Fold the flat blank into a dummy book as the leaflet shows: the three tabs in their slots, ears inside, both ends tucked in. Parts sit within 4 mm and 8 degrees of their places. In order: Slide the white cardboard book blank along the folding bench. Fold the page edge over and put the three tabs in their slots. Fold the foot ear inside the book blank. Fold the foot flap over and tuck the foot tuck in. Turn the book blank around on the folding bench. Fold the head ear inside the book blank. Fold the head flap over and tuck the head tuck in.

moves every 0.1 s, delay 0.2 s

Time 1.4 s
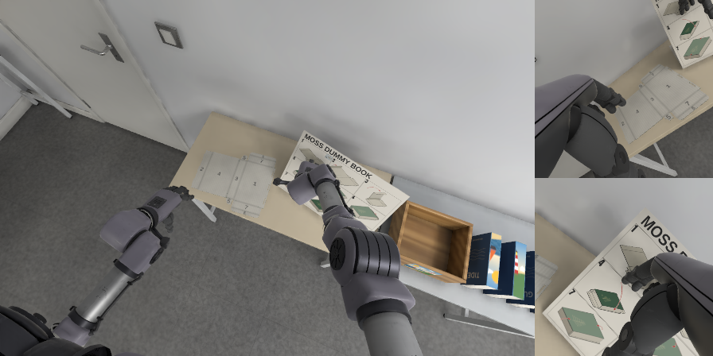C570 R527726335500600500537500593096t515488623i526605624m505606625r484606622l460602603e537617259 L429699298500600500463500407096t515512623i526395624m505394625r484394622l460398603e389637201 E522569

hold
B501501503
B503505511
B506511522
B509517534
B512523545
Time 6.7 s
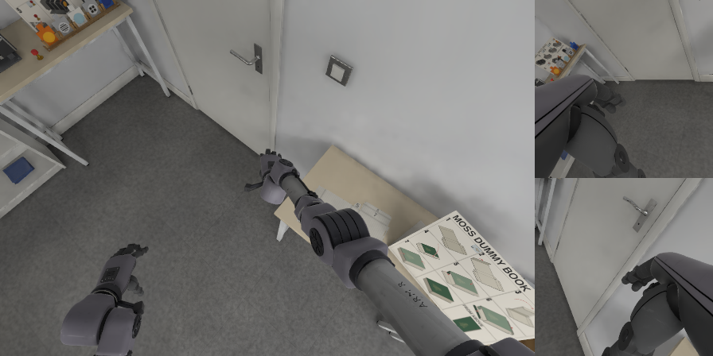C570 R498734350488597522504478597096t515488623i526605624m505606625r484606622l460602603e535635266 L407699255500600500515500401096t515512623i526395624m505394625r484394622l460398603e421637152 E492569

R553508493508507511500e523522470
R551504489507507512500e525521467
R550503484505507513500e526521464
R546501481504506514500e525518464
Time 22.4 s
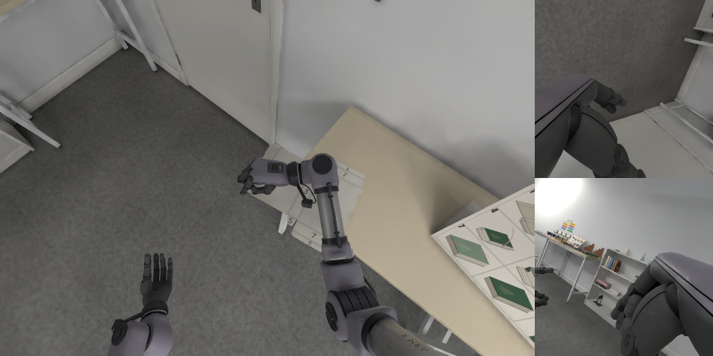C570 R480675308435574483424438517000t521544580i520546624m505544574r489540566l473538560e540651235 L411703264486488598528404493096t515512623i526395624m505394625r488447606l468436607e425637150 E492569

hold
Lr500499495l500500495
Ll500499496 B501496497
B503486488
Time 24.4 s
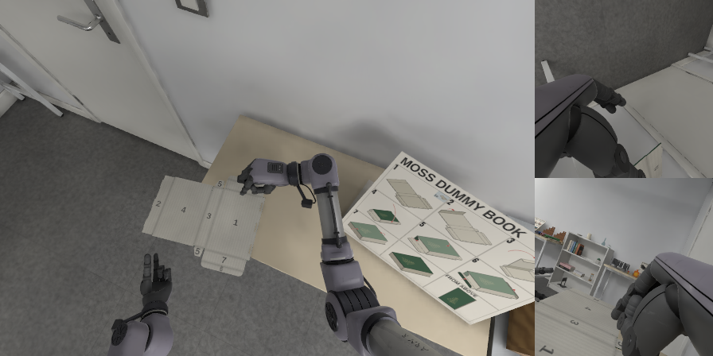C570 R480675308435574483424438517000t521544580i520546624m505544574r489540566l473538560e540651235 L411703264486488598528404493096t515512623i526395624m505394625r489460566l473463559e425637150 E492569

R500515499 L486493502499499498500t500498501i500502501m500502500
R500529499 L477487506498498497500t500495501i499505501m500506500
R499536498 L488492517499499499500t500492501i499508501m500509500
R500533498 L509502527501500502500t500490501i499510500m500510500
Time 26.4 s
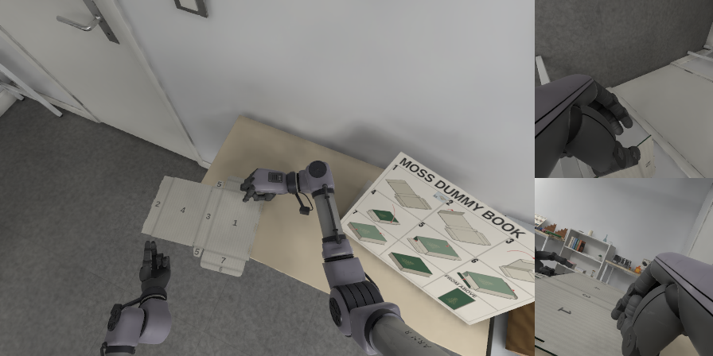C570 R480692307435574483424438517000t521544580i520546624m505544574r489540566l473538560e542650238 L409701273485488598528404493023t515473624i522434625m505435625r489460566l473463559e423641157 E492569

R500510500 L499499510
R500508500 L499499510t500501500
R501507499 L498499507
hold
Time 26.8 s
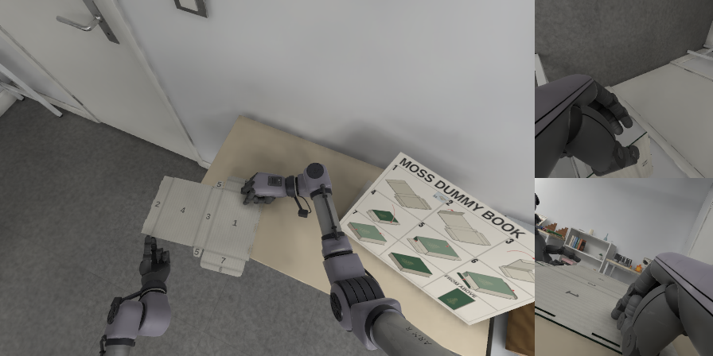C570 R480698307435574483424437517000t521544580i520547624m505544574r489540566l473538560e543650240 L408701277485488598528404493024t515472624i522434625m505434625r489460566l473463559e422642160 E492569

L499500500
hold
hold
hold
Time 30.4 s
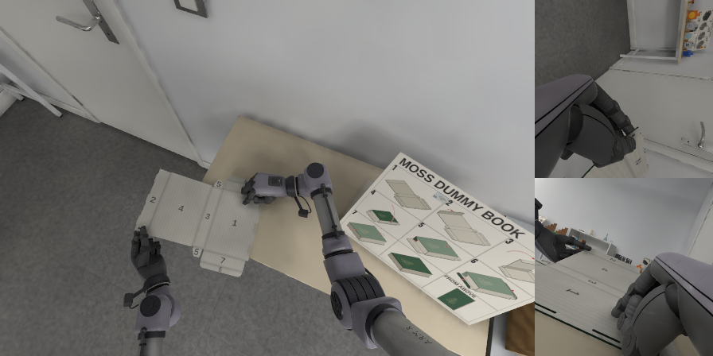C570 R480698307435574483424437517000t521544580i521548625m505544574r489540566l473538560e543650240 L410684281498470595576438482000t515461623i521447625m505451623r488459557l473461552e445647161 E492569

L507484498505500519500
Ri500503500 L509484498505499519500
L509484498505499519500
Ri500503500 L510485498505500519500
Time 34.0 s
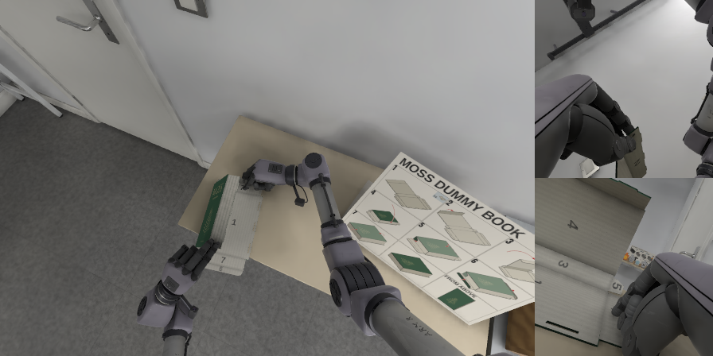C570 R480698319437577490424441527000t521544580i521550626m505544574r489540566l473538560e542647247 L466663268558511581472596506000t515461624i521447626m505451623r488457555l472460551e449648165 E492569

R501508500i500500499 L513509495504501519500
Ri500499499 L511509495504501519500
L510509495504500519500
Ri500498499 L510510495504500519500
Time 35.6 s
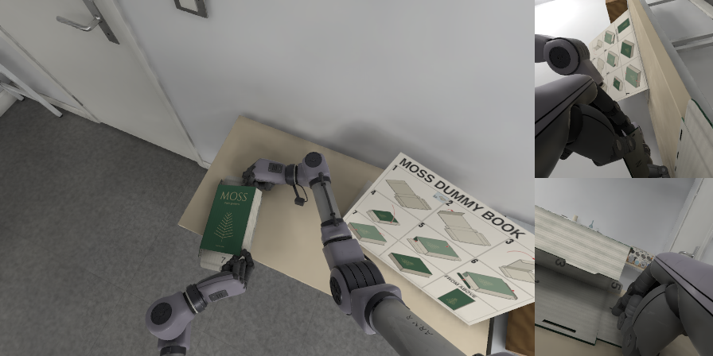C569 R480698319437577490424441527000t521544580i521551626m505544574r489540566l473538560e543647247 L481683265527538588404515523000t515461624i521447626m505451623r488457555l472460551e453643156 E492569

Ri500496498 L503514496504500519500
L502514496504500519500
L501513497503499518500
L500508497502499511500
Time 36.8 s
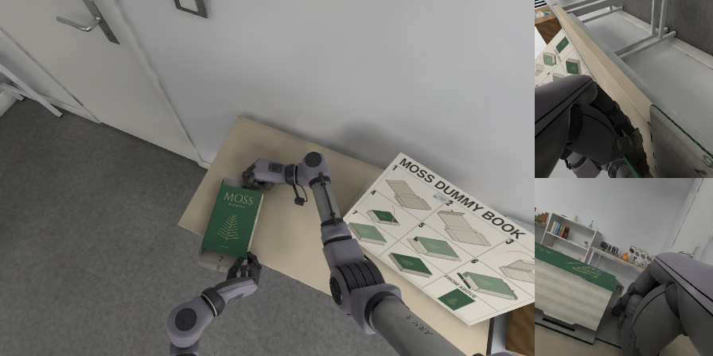C569 R480698320437577490424441527000t521544580i521550625m505544574r489540566l473538560e543647247 L482691265513538592406476523000t515461624i521447626m505451623r488457555l472460551e460641153 E492569

L496505498501499507500
hold
hold
L499500497
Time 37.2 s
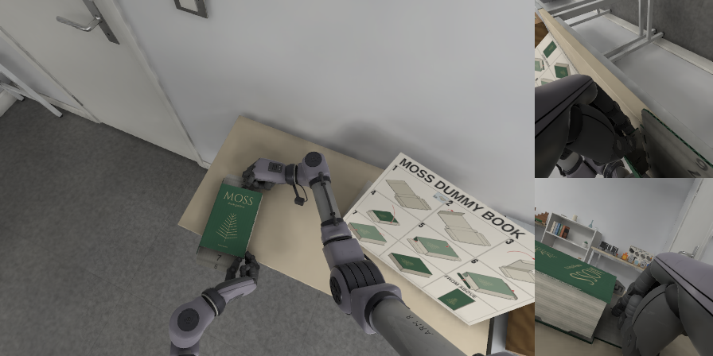C569 R480698320437577490424441527000t521544580i521550625m505544574r489540566l473538560e543647247 L481693265509537593408468522000t515461624i521447626m505451623r488457555l472460551e460641153 E492569

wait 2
L499500499499500498500t499484493i499513494
L499500501498500495500
L498499501498499494500
L498499501498499494500
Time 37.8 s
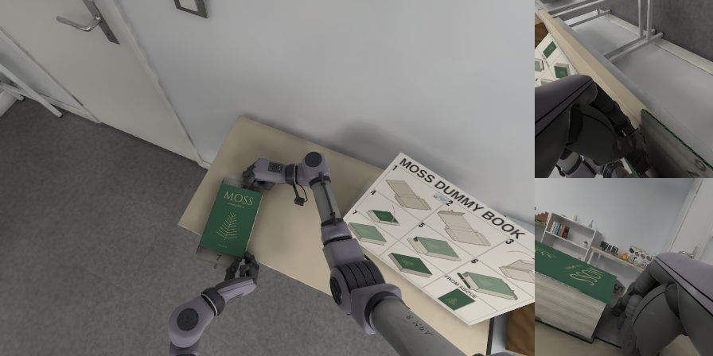C570 R480698320437577490424441527000t521544580i521550625m505544574r489540566l473538560e543647247 L481693265511538592407471523000t515461624i521448625m505451623r488457555l472460551e459641153 E492569

L498500500498500494500
L498500500498500495500
L499500500499500497500
hold
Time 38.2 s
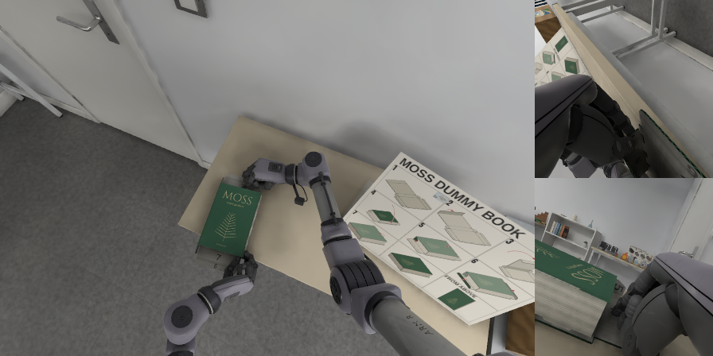C569 R480698320437577490424441527000t521544580i521550625m505544574r489540566l473538560e543647247 L480693265514539591405480523000t514461623i521448625m505450623r488457555l472460551e457642154 E492569

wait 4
L501501500
Lt502484494
hold
hold
L500501500499500498500
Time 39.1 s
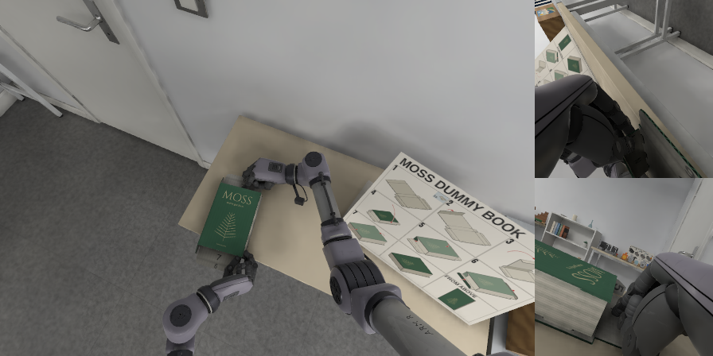C570 R480698320437577490424441527000t521544580i521550625m505544574r489540566l473538560e543647247 L480693265514539591404481523000t514461624i521448625m505450623r488457555l472460551e457642155 E492569

L500502500499500496500
L499503500499500496500
L499503501499500496500
hold
hold
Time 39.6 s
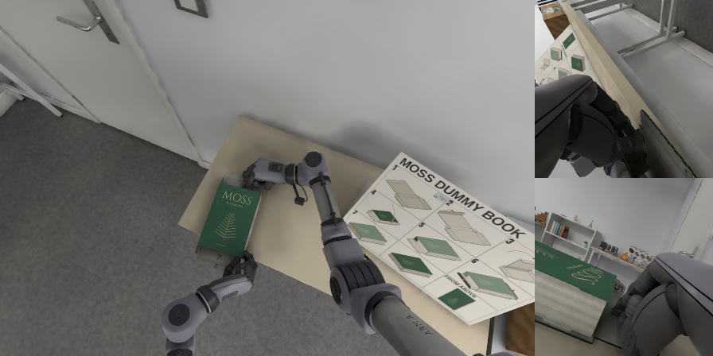C570 R480698320437577490424441527000t521544580i521550625m505544574r489540566l473538560e543647247 L480694265516539591404486523000t514461624i521448625m505450623r488457555l472460551e455643156 E492569

hold
L500501500500500502500
L500501501501500505500
L500501501501500506500
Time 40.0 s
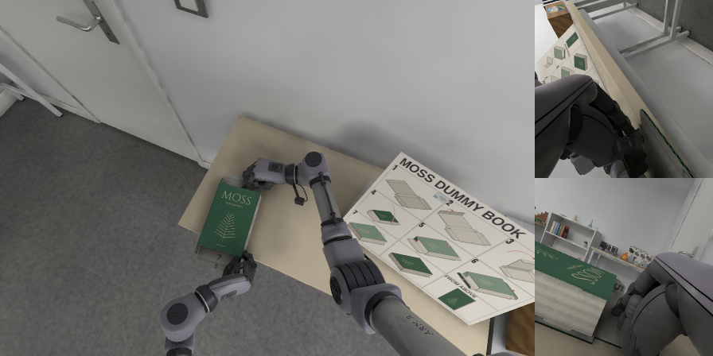C570 R480698320437577490424441527000t521544580i521550625m505544574r489540566l473538560e543647247 L480694266516539590404487523000t514461624i521448625m505450623r488457555l472460551e455643156 E492569

L500500501501500506500
L500500501501500504500
hold
L500501500
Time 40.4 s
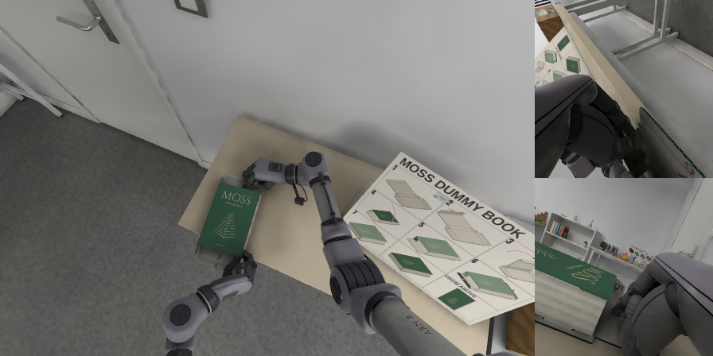C570 R480698320437577490424441527000t521544580i521550625m505544574r489540566l473538560e543647247 L479694266514539591405480523000t515461624i521448625m505450623r488457555l472460551e456643155 E492569

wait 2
L500501500
L500502500
L500503500
L501503500
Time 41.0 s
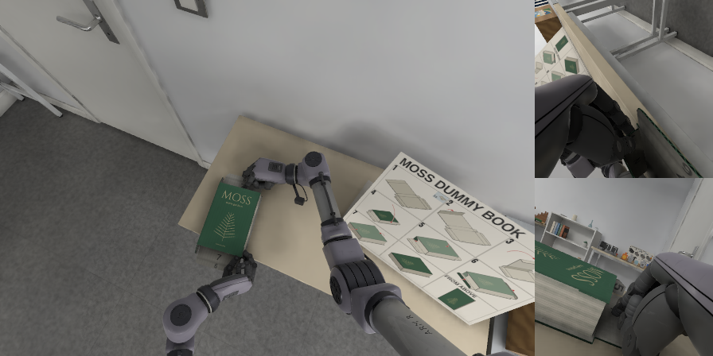C570 R480698320437577490424441527000t521544580i521550625m505544574r489540566l473538560e543647247 L479695266513539591405480523000t515461624i521448625m505450623r488457555l472460551e456643155 E492569

Ri500496498 L501503500
hold
L500502500
L500500500
L500498500
L501497500
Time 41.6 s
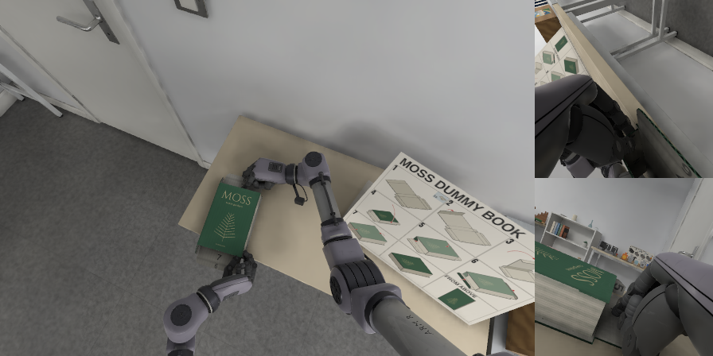C570 R480698320437577490424441527000t521544580i521550625m505544574r489540566l473538560e543647247 L479695266513539591405480523000t514461624i521448625m505450623r488457555l472460551e456643155 E492569

hold
hold
L500500500
hold
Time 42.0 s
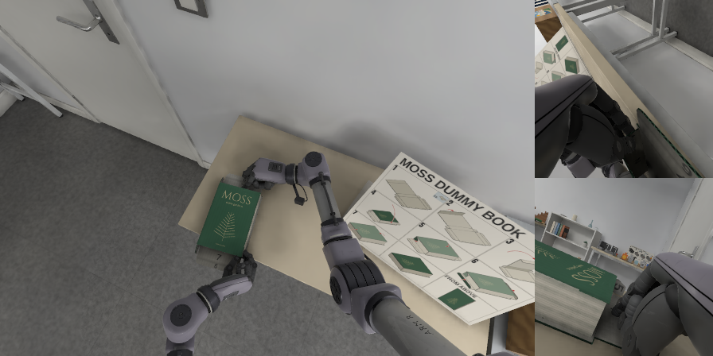C570 R480698320437577490424441527000t521544580i521550625m505544574r489540566l473538560e543647247 L479694266513539591405480523000t514461624i521448625m505450623r488457555l472460551e456643155 E492569

Lt501488496i499509496m500503499
L500502500t500496499i500503499m500501500
L500504500t500501500i500499500m500499500
hold
Lt500501500i500499500m500499500
L501501500t500501500m500499500
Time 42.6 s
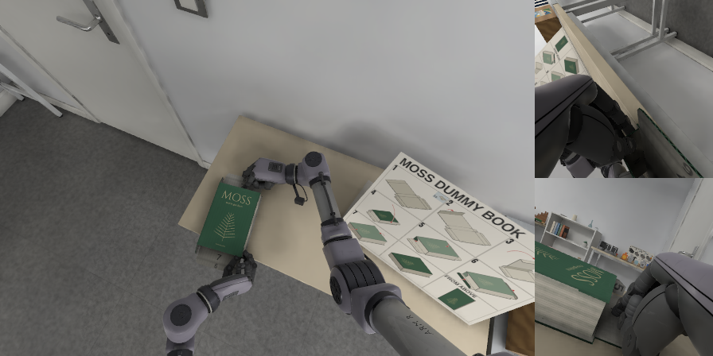C570 R480698320437577490424441527000t521544580i521550625m505544574r489540566l473538560e543647247 L479695266513539591405479523000t515463624i521446625m505449624r488457555l472460551e456643155 E492569

Lt500503500i500497500m500497500
Lt500506500i501492500m500493500r500501503l500501502
L500500499t500507500i501493500m500492501r500501505l501502505
L498500494t500504500r500501505l501502506
L497500488i500499500m500497501r500501505l500502506
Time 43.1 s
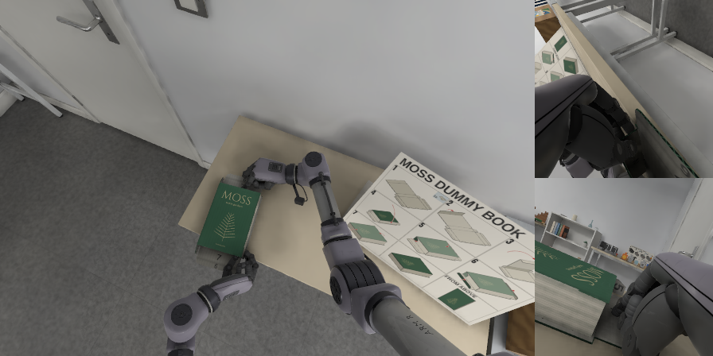C569 R480698320437577490424441527000t521544580i521550625m505544574r489540566l473538560e543647247 L479695266513539591405479523012t515468624i522440625m505443624r488458558l472461553e456643155 E492569

L496501482r500501505
L495500479t500499501m500499501r500501505l500500503
R501505497 L494496477t500498501r500501503
R502501497 L493492475l500500501
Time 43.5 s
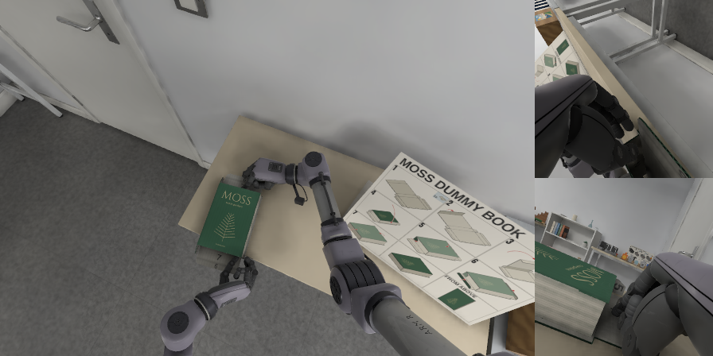C569 R480698320437577490424441527000t521544580i521550625m505544574r489540566l473538560e543647247 L478695259514539591405479523015t515470624i522439625m505440625r489459564l473462559e455640150 E492569

R501496498 L493490474t500498500
R501491498 L494488476500499498500
R500481499 L494484491497497491500
R501472500i500501500 L493480507494494483500
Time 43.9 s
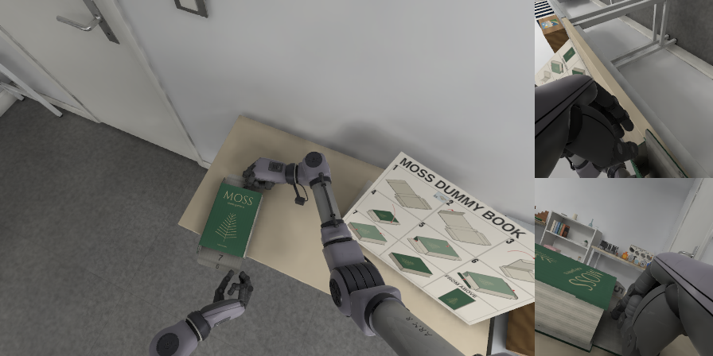C570 R481696319438578490423442527000t521544580i520545624m505544574r489540566l473538560e542648245 L475691249513539591405480523014t515468625i522439625m505439625r489460566l473462560e451633141 E492569

R506468498 L493478517493494478500
R513469493 L494480515492494478500
R524474486 L494483512490495478500
R530479483 L493485511490496478500
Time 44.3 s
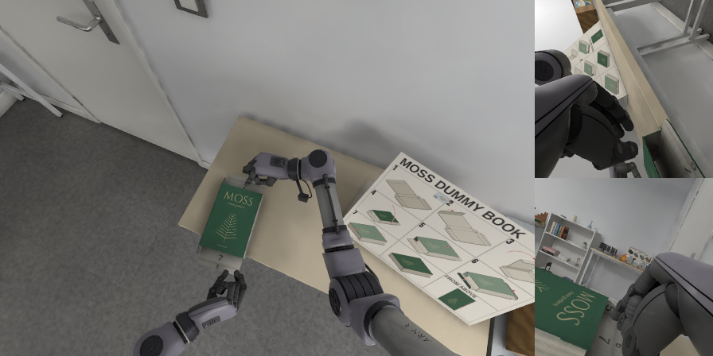C569 R483683318438578491423442527000t521544580i520545624m505544574r489540566l473538560e543650240 L472682253518544588402510515013t515467625i522439625m505439625r489460566l473462560e446635143 E492569

R521488488 L493488512490497479500
L492490511489498479500
R500500500i500501500 L489491512489498479500
L488493512488498479500
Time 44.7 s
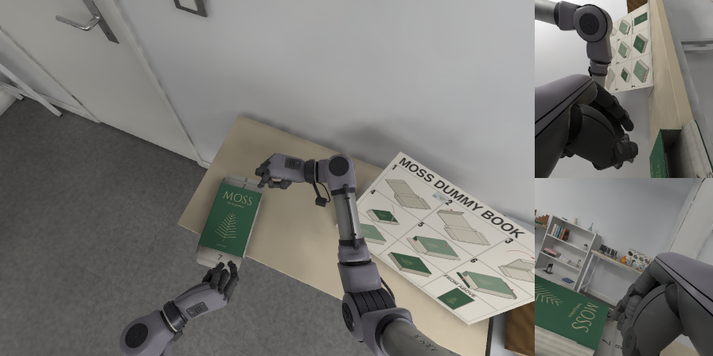C570 R492678313438578491423442527000t521544580i520545624m505544574r489540566l473538560e549652234 L470677258529550582410542507013t515467625i522439625m505439625r489460566l473462560e440638148 E492569

L488496511488499479500
L487498511488499480500
L484500512487499480500
L482502513487499480500
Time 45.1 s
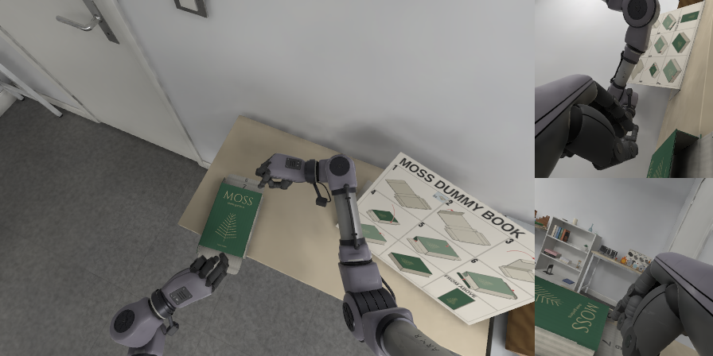C570 R492678313438578490423442527000t521544580i520545624m505544574r489540566l473538560e549652235 L465675262544552573427568496013t515467625i522439625m505439625r489460566l473462560e435642155 E492569

L480504514487498481500
L478505514487498481500
L475508514487498481500
L475508514487498482500
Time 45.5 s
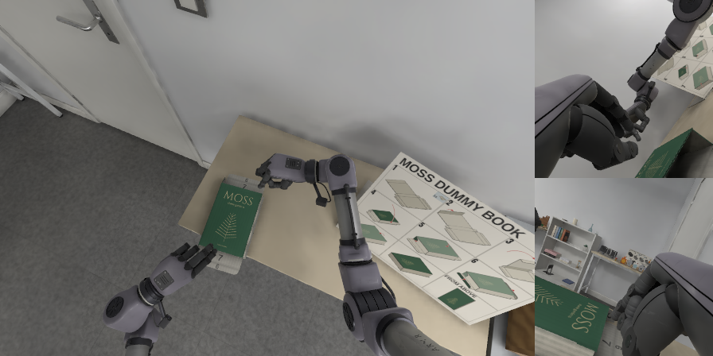C570 R492678313438578490423442527000t521544580i520545624m505544574r489540566l473538560e549652235 L457676267558550564450584480013t515467625i522439625m505439625r489460566l473462560e430645163 E492569

L484506510492498489500
L495502504
L500501500499499500500
hold
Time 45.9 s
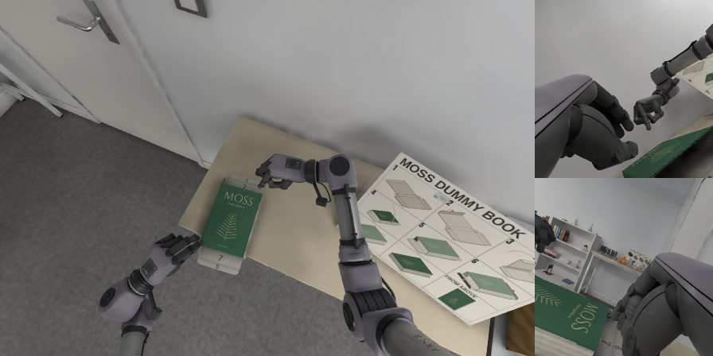C570 R492678314438578490423442527000t521544580i520545624m505544574r489540566l473538560e549652235 L450678271565547559465588469013t515467625i522439625m505439625r489460566l473462560e427647168 E492569

L500500500500500500500
hold
hold
hold
hold
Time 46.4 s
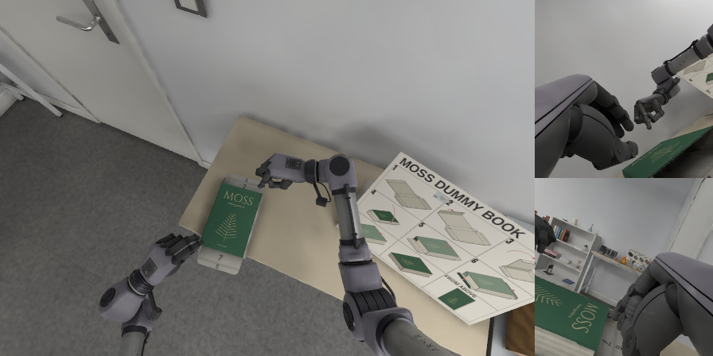C570 R492678313438578490423442527000t521544580i520545624m505544574r489540566l473538560e549652235 L450678271565547559465588468013t515467625i522439625m505439625r489460566l473462560e428647168 E492569

hold
R499501500
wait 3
Ri500502501
Rt506506504i501514504m500500505r500500501
Rt520521508i504548504m500511532r500499516l500499506
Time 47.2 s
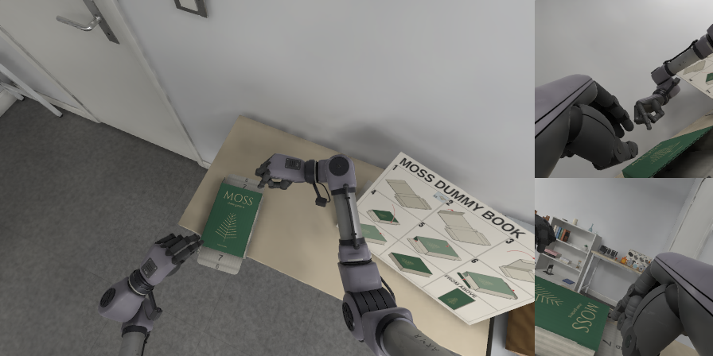C570 R491678314438578490423442527000t521544580i520545624m505544574r489540566l473538560e549652235 L450678271565547559465588468013t515467625i522439625m505439625r489460566l473462560e428647168 E492569

Rt530535506i507576490m500554551r499526547l499507528
Rt529543497i509582471m500598529r494577547l492543544
Rt516541486i506555471m500597494r492598518l484579523
Rt503528486i503527478m500559476r493576488l484576496
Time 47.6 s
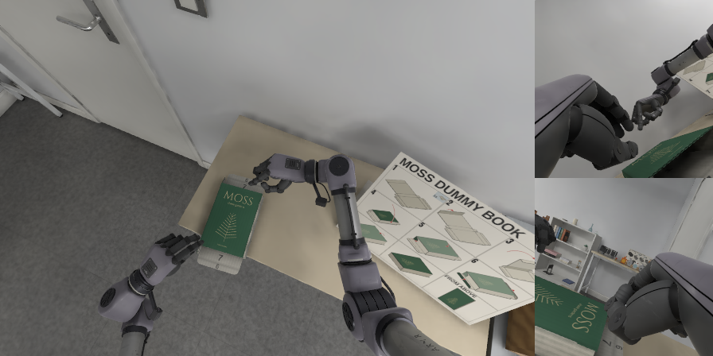C570 R491678313438578490423442527003t547569590i525601626m505572621r489548601l473538578e549652235 L450678271565547559465588468013t515467625i522439625m505439625r489460566l473462560e428647168 E492569

Rt498513492i500504496m500512492l492538487
Rt498500501i498482512m500491507r499510492l498508494
Rt501487512i493431517m500448522r502479513l502493506
Rt495477520i492406483m500405496r507423512l509459514
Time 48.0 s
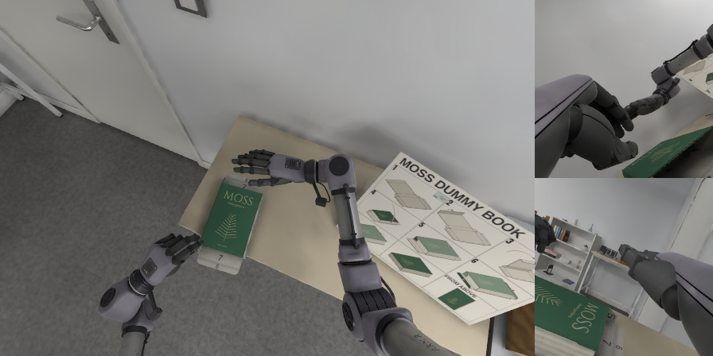C570 R491678313438578490423442527027t558602576i530640601m505648608r480639603l457617591e549652235 L450678271565547559465588468013t515467625i522439625m505439625r489460566l473462560e428647168 E492569

Rt482469522i494425452m500407456r509399474l516425491
Rt478475516i498468449m500444442r505426440l514431459
Rt485485508
Rt493494502i500501492
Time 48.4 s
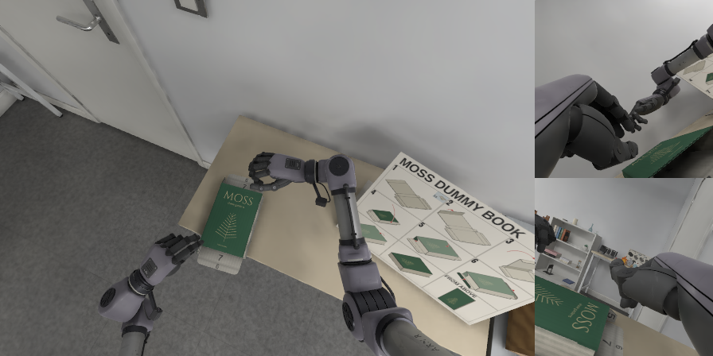C570 R491678313438578490423442527000t547576598i521541580m505544592r489547600l470555597e549652235 L450678271565547559465588468013t515467625i522439625m505439625r489460566l473462560e428647168 E492569

Rt497498500i500501497m500500493
Rt498499500i500500498m500501495r500501498l500501495
Rt498499501 Lt500505501i501494502m500497501r500500501
Rt499499500i500500499 Lt500518502i502480503m500486502r500502513l500502505
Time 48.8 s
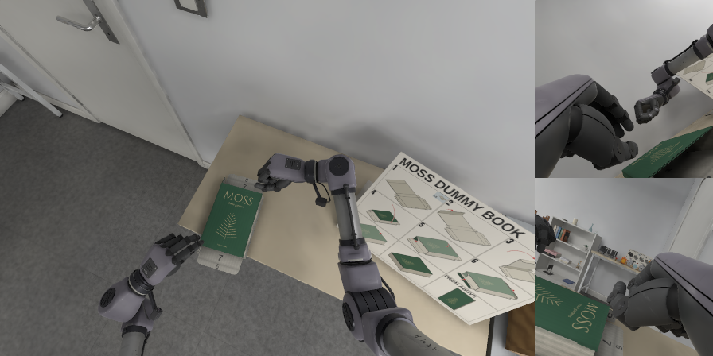C570 R491678313438578490423442527000t536566602i522542565m505539566r489537559l473535558e549652235 L450678271565547559465588468013t515467625i522439625m505439625r489460566l473462560e428647168 E492569

Lt500533501i503469502m500472503r500490539l500499526
Lt501535498i503467498m500468501r497454554l496475546
Lt500529496i503475496m500470498r495436541l489445540
Lm500480497r496452518l488441518
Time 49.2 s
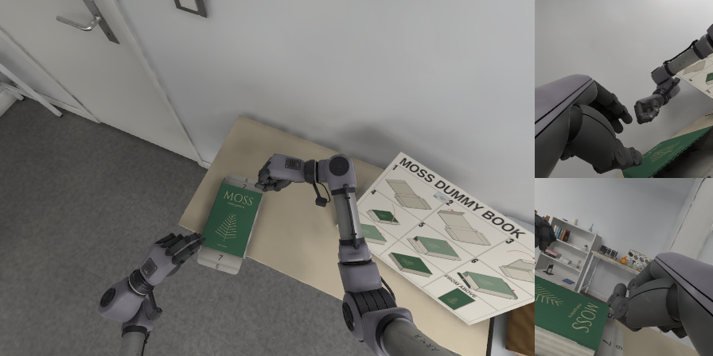C570 R491678313438578490423442527000t535565602i522542564m505540564r489538558l473536555e549652235 L450678271565547559465588468059t515490627i524414629m505419628r489459593l474465576e428647168 E492569

Lr498478501
Lr499489498l497485495
Ll499494497 B500500501
Ll499496498 B501499507
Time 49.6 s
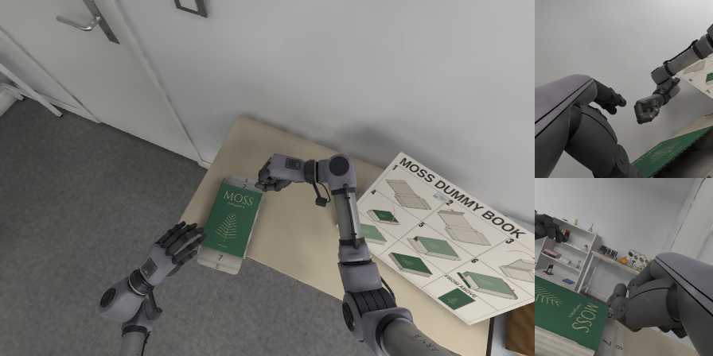C570 R491678313438578490423442527000t535565602i522542564m505540564r489538558l473536555e549652235 L450678271565547559465588468096t515512623i526395625m505394626r485401624l462404606e428647168 E492569

Ll500498500 B503495519
B506491534
Ll500499500 B508487548
B510485558
